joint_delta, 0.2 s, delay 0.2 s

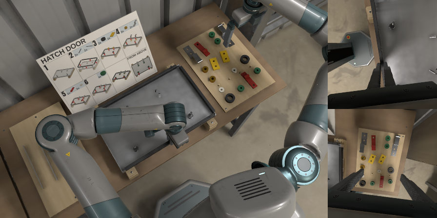R joints 99 66 -84 96 -85 104 -149, 573 -481 193, 0 0 -100, -1 -100 0, 128. L joints 95 10 -92 127 -87 86 26, 380 -32 93, 0 0 -100, 100 0 0, 11. Torso joints 681. Base. Camera 139 155 1169, 31 -20 -93, -53 -85 0

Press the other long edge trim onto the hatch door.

L494500494499491498498489 B500500500
